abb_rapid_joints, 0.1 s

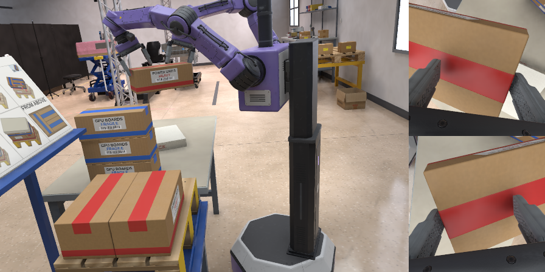R joints 158 0 56 88 -2 -72 120, 431 106 428, 23 25 -94, 62 71 34, 94. L joints 143 16 20 56 38 -129 14, 549 242 430, -24 -25 -94, 62 71 -35, 94. Torso joints 713. Base. Camera -325 1385 565, 43 -84 -32, -90 -43 -9
T_ROB_R: MoveAbsJ [158.4,0.4,56.2,87.7,-2.0,-71.8,119.6], vmax, fine, tool0;
T_ROB_R: g_MoveTo 94.0;
T_ROB_L: MoveAbsJ [142.6,16.5,20.1,55.9,38.2,-129.3,13.9], vmax, fine, tool0;
T_ROB_L: g_MoveTo 94.0;
Set_torso [712.6];
Set_base [0.0,0.0,0.0];

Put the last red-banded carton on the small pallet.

T_ROB_R: MoveAbsJ [159.1,0.8,56.3,88.3,-3.4,-68.1,119.4], vmax, fine, tool0;
T_ROB_L: MoveAbsJ [143.6,17.1,21.0,57.9,40.3,-129.7,14.8], vmax, fine, tool0;
Set_base [-0.4,0.0,0.1];
